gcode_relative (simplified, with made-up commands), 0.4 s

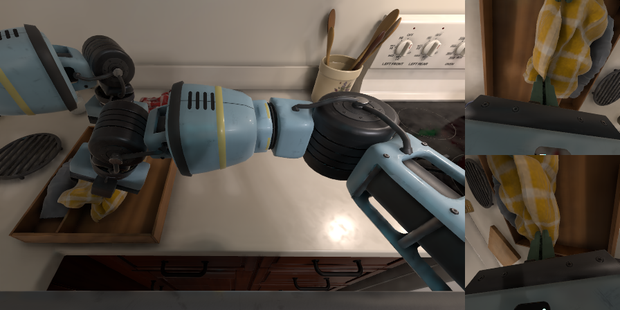R 383 267 1005, 7 54 -84, 1 -84 -54, 2. L 515 270 1007, -7 21 -97, 0 98 21, 3. Base. Head 0 49. Camera 159 0 1373, 66 0 -75, 0 -100 0

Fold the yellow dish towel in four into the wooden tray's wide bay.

T1 G91 G1 X-0.2 Y-37.5 Z-42.3 A-8.1 B0.4 C-0.1 S0.0
T2 G91 G1 X0.8 Y-38.8 Z-43.9 A0.0 B0.0 C0.0 S0.0
